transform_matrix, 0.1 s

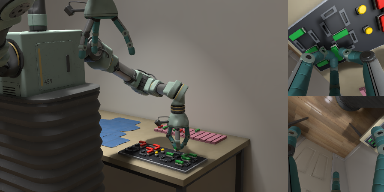R 382 -65 507, 0 0 -100, 0 100 0, 142, tips 0 -82 147, 71 41 147, -71 41 147. L 341 416 64, -1 0 -100, -100 9 1, 5, tips 0 14 145, 5 -8 142, -4 -8 143. Base. Camera 1074 -831 590, -57 79 -21, 81 58 -3
right matrix: -1.000 0.000 -0.002 0.382 0.000 1.000 -0.002 -0.065 0.002 -0.002 -1.000 0.507; gripper: 0.142; thumb: 0.000 -0.082 0.147; index: 0.071 0.041 0.147; middle: -0.071 0.041 0.147
left matrix: -0.088 -0.996 -0.005 0.341 -0.996 0.088 0.000 0.416 0.000 0.005 -1.000 0.064; gripper: 0.005; thumb: 0.000 0.014 0.145; index: 0.005 -0.008 0.142; middle: -0.004 -0.008 0.143
base: 0.000 0.000 0.000

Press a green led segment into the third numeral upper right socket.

right matrix: -1.000 0.000 -0.003 0.382 0.000 1.000 -0.001 -0.065 0.003 -0.001 -1.000 0.507
left matrix: -0.089 -0.996 -0.003 0.340 -0.996 0.089 -0.003 0.416 0.003 0.003 -1.000 0.063; gripper: 0.042; thumb: 0.000 -0.021 0.118; index: -0.027 0.016 0.105; middle: 0.029 0.017 0.103
